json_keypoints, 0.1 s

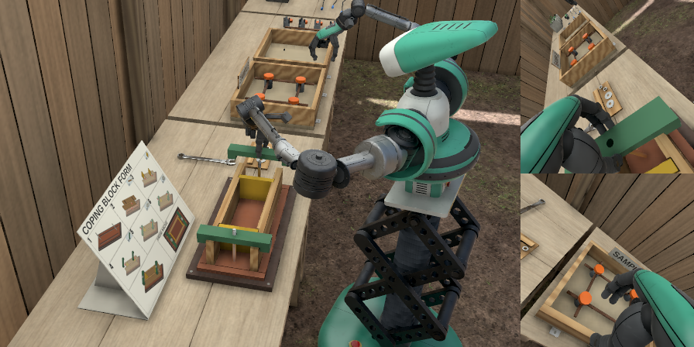R 500 -369 275, -1 -1 -100, 96 27 -1, 51, tips 14 14 125, 24 79 126, 6 80 126, -10 40 66, -22 39 60. L 463 203 186, 0 1 -100, -28 96 1, 35, tips 15 -21 124, 24 -71 125, 6 -71 125, -10 -42 56, -22 -42 51. Base. Camera -244 1580 1148, 38 -74 -56, -88 -47 3
{"right": {"points": [501.0, -368.0, 395.3, 466.2, -378.1, 275.6, 534.3, -359.3, 275.0], "thumb": [14.5, 13.9, 124.5], "index": [23.8, 79.2, 125.6], "middle": [6.0, 79.9, 125.7], "ring": [-9.7, 40.5, 66.1], "little": [-21.6, 38.6, 59.7]}, "left": {"points": [462.4, 202.2, 306.3, 455.1, 229.3, 186.5, 470.6, 176.9, 186.2], "thumb": [15.0, -21.2, 124.4], "index": [23.8, -70.7, 125.0], "middle": [6.3, -71.0, 125.2], "ring": [-10.5, -41.9, 56.1], "little": [-22.1, -42.0, 50.7]}, "base": [0.0, 0.0, 0.000]}

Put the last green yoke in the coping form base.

{"right": {"points": [500.9, -368.1, 395.2, 465.9, -378.2, 275.5, 534.5, -359.3, 275.0], "thumb": [14.5, 13.2, 124.5], "index": [23.8, 79.7, 125.6], "ring": [-9.8, 40.6, 66.3], "little": [-21.4, 38.6, 59.6]}, "left": {"points": [460.8, 201.2, 292.9, 456.2, 222.8, 173.3, 468.5, 185.0, 172.6], "thumb": [16.5, -43.5, 119.1], "index": [22.6, -59.3, 122.3], "middle": [5.5, -60.5, 121.2], "ring": [-10.2, -41.8, 56.2], "little": [-21.6, -41.6, 50.8]}, "base": [0.1, 0.2, 0.000]}
